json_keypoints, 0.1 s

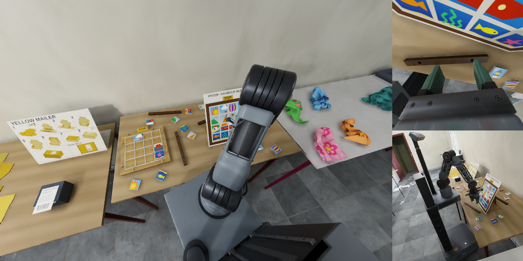R 260 -282 95, 0 1 -100, 24 -97 -1, 62. Base. Camera 5 131 753, 53 -29 -80, -48 -88 0
{"arm": {"points": [260.3, -282.3, 215.2, 250.6, -241.7, 95.4, 270.4, -321.6, 95.0]}, "base": [0.0, 0.0, 0.000]}

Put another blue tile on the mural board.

{"arm": {"points": [249.9, -350.8, 208.1, 244.2, -310.2, 88.1, 255.0, -391.8, 88.2]}, "base": [0.1, 0.0, -0.001]}
